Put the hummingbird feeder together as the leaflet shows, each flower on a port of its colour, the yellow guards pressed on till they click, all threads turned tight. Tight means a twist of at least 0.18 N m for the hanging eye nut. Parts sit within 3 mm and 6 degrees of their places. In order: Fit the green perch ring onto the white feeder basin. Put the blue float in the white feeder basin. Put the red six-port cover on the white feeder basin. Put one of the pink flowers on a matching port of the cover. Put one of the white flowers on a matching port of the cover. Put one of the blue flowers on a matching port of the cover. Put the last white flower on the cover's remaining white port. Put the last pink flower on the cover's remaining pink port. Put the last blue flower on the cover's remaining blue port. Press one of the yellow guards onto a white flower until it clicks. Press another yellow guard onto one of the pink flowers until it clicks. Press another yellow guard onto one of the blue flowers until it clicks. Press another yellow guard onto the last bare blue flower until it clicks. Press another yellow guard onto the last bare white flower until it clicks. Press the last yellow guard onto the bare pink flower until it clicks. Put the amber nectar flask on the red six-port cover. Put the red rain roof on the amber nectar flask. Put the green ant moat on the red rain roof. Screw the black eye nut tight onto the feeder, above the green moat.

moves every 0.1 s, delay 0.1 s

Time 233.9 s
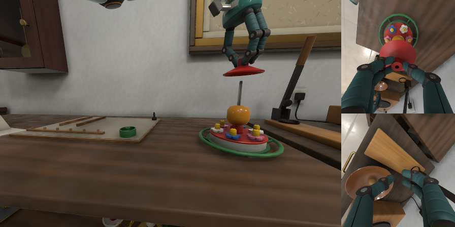C510 R630495324487592538446461575015t500483645i512516647m488516647e620442229 L548476329521598506470501595014t500516644i512485646m488485646e462434330 E531510

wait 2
L500503500500501501500
L500507500
L500508500499500501500
L500508500498500501500
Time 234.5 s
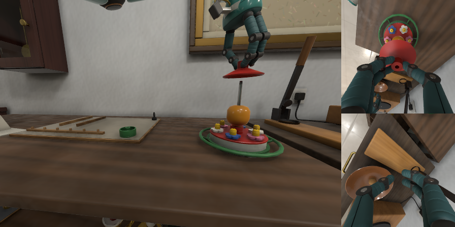C509 R630495324487592538446461575015t500483645i512516647m488516647e620442229 L548478329520598506470500596014t500516644i512485646m488485646e462434330 E531510

L500507500499500502500
L500506500
L501506500
L500506500499500500500
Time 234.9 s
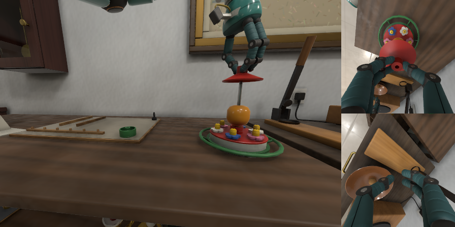C510 R630495324487592538446461575015t500483645i512516647m488516647e620442229 L548481329518598505470501595014t500516644i512485646m488485646e463436330 E531510

L500506500
L500505500
L500505500
L500504500
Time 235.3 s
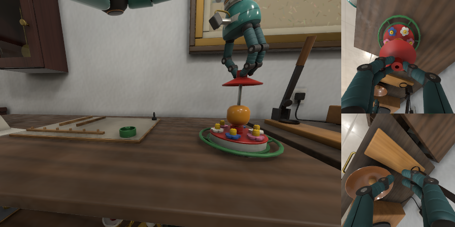C510 R630495324487592538446461575015t500483645i512516647m488516647e620442229 L548484329518598504470502595014t500516644i512485646m488485646e463437331 E531510

hold
L500501500
hold
hold
L500510500
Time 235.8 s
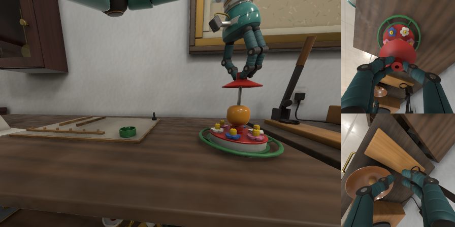C510 R630495324487592538446461575015t500483645i512516647m488516647e620442229 L548485329518598504470502595014t500516644i512485646m488485646e463438331 E531510

L500520500
L499525500
L500522500
L500518500
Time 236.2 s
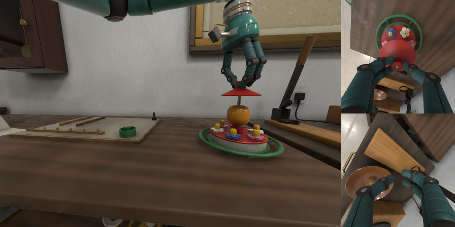C510 R630495324487592538446461575015t500483645i512516647m488516647e620442229 L548492329518598504470502595014t500516644i512485646m488485646e463441332 E531510

L500513499
L500509499
L500506500
L500504500
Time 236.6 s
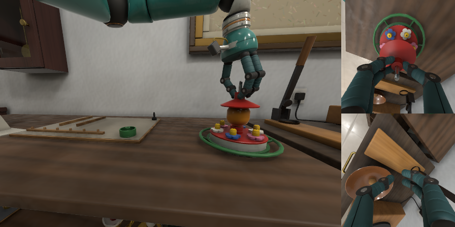C510 R630495324487592538446461575015t500483645i512516647m488516647e620442229 L548498329518598504470502595014t500516644i512485646m488485646e463443333 E531510

L500503500
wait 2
Lt500493498i500506498m500505499
Lt500499500i500501500m500501500
Lt500501500i500498500m500499500
Lt500503500i500497500m500497500
Lt500504500i500496500m500496500
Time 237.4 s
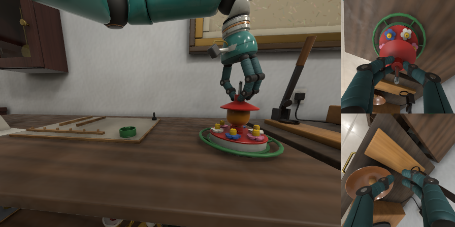C509 R630495324487592538446461575015t500483645i512516647m488516647e620443229 L548499329518598504470502595016t500517645i512484646m488484646e463444333 E531510

Lt500506500i500493500m500494500
Lt500505500m500494500
L500500500t500504500i500495500
hold
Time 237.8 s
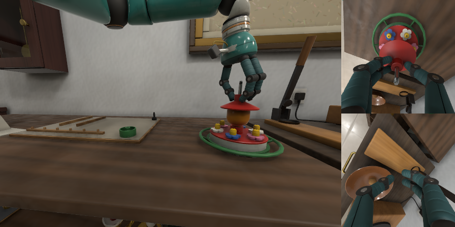C510 R630495324487592538446461575015t500483645i512516647m488516647e620443229 L548499329518598504470502595028t500523645i512478646m488478646e463444333 E531510

hold
hold
hold
L499494500t500510500i500491500m500491500
L498488500t500516500i500485500m500485500
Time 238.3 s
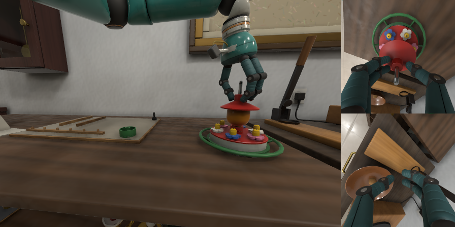C510 R630495324487592538446461575015t500483645i512516647m488516647e620442229 L548499329518598504470502595033t500525645i512475646m488476646e463444333 E531510

L492485500
L483489500501500499500t500508500m500491500
L468498502501501498500
L456507505501501498500
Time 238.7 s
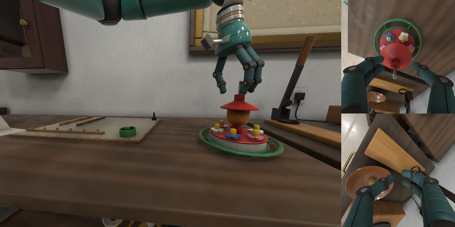C509 R630495324487592538446461575015t500483645i512516647m488516647e620443229 L543494329519598505471501596061t500540645i512462646m488462646e458442333 E531510

L449514509501501498500e445505499
L448516512e443506495
L447517512500500499500e443506490
L446518512500500499500
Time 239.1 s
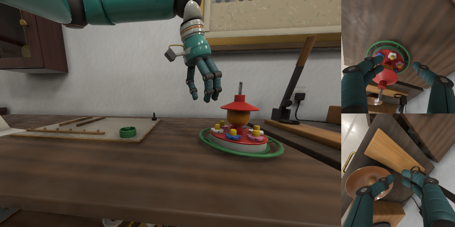C510 R630496324487592538446461575015t500483645i512516647m488516647e620443229 L521500333522597506472500596062t500540645i512461646m488461646e436444333 E531510

L446517512500501498500
L446518512
L446517509501501499500
L446517507
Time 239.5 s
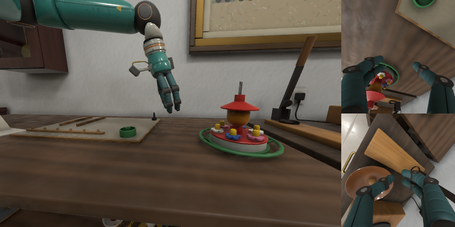C510 R630495324487592538446461575015t500483645i512516647m488516647e620443229 L497508339525597506473501596062t500540645i512461646m488461646e411447325 E531510

L447516504
L450516502500500500500
L459513500
L468510499
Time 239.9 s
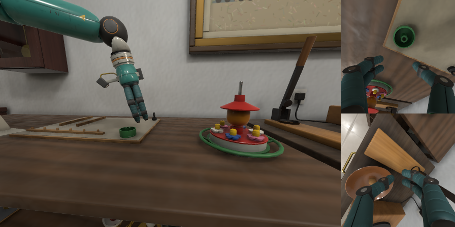C510 R630495324487592538446461575015t500483645i512516647m488516647e620443229 L475515341526596507473500596062t500540645i512461646m488461646e393448310 E531510

L478507499500500500500
L486505499
L492503500
L495501500
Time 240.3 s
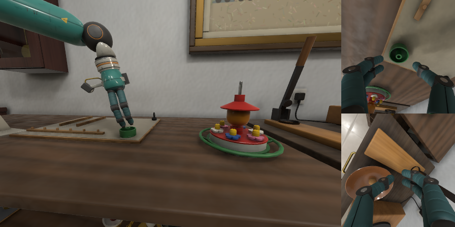C509 R630495324487592538446461575015t500483645i512516647m488516647e620443229 L466518340526596507473500596062t500540645i512461646m488461646e386446301 E531510

L498500500500500500500
hold
hold
L501510501
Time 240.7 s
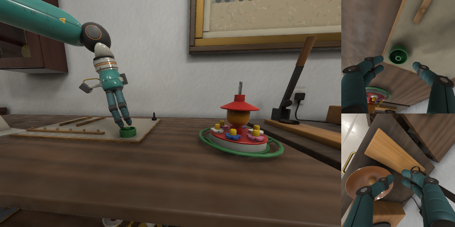C509 R630495324487592538446461575015t500483645i512516647m488516647e620443229 L465518340526596507473500596062t500540645i512461646m488461646e386446300 E531510

L501520501
L501520501
L500515500
L500509500
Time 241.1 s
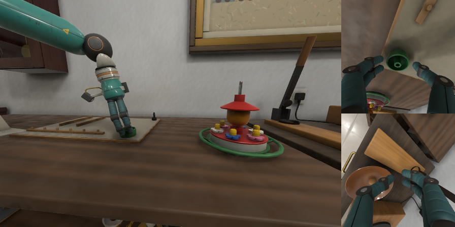C510 R630496324487592538446461575015t500483645i512516647m488516647e620443229 L466525340526596507473500596063t500541645i512461646m488461646e387447302 E531510

L500505500
L500502500
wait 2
Lt500492500i500508500m500508500
Lt500498500i500501500m500501500
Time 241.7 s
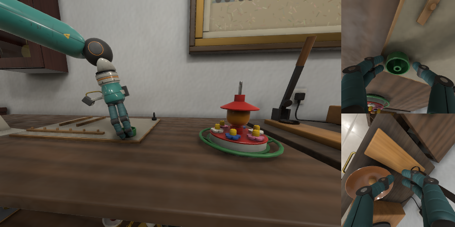C510 R630495324487592538446461575015t500483645i512516647m488516647e620443229 L466527341526596507473500596063t500541645i512461646m488461646e387447303 E531510

Lt500494500i500505500m500505500
Lt500495500i500505500m500505500
Li500505500m500505500
Lt500495500i500505500m500505500
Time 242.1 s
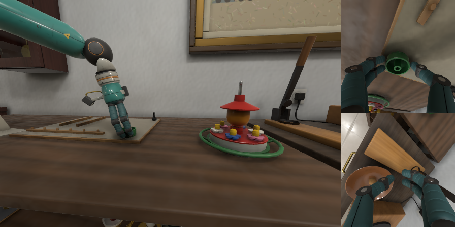C510 R630495324487592538446461575015t500483645i512516647m488516647e620443229 L466527341526596507473500596052t500535645i512466646m488466646e387447303 E531510

Lt500499500i500504500m500505500
Lt500495499i500503500m500503500
Lt500490498i500506499m500506499
Lt500486496i500509498m500508498
Lt500487497m500509498
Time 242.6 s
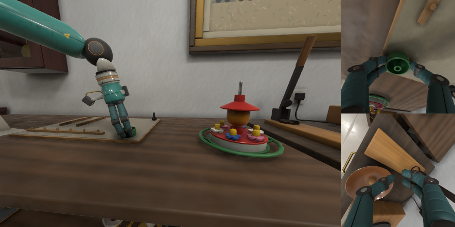C510 R630495324487592538446461575015t500483645i512516647m488516647e620443229 L466527341526596507473500596045t500532645i512469647m488469647e387447303 E531510

Lt500486497i500511498m500511498
Lt500487497
hold
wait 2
L500497500
